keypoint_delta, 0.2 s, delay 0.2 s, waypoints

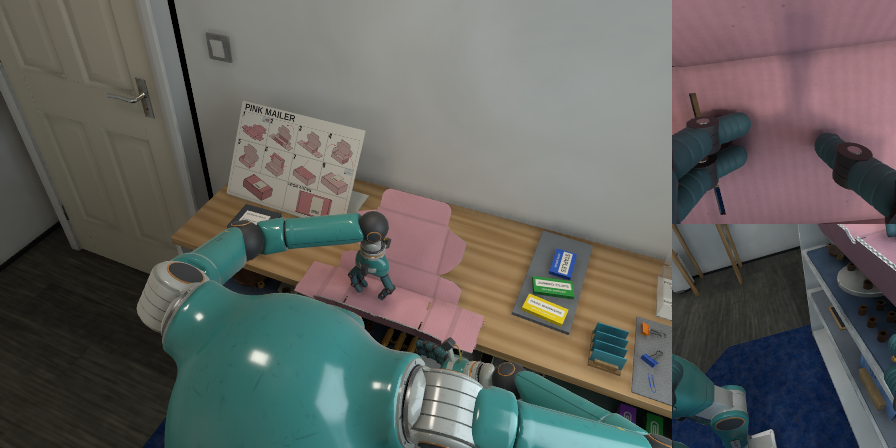R 149 1029 706, -77 45 45, 56 15 82, 126, tips 0 -75 145, 12 74 147, -12 74 147. L 81 1051 956, 2 100 7, 82 2 -58, 42, tips 0 29 144, 12 -29 147, -12 -32 146. Base. Camera 1890, -1 65 76, 100 1 0

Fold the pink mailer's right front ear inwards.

R523495504496478490492526478t500500500i500501500m500500500 L500512501494501501502501497t500501501i500500500m500502501 B500500500
